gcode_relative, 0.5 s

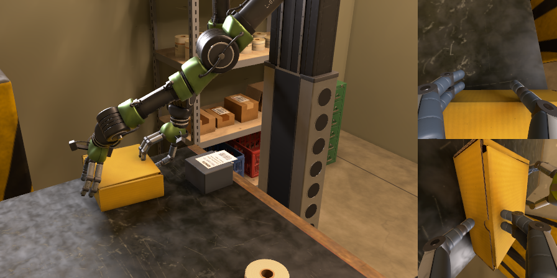R 435 -91 922, 72 -11 -68, 67 -10 73, 45, tips 0 -32 146, 12 31 147, -12 31 146. L 654 -85 911, 40 -6 -91, -24 -97 -4, 80, tips 0 49 145, 12 -48 147, -12 -48 147. Base. Camera 990 1053 1612, -51 -74 -44, -82 57 0

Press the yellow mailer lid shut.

T1 G91 G1 X-0.3 Y-0.1 Z-3.2 A0.0 B0.0 C0.0 S44.2
T1 M100 (middle) 0.0 0.1 1.2
T2 G91 G1 X0.0 Y0.0 Z0.0 A0.0 B0.0 C0.0 S79.5
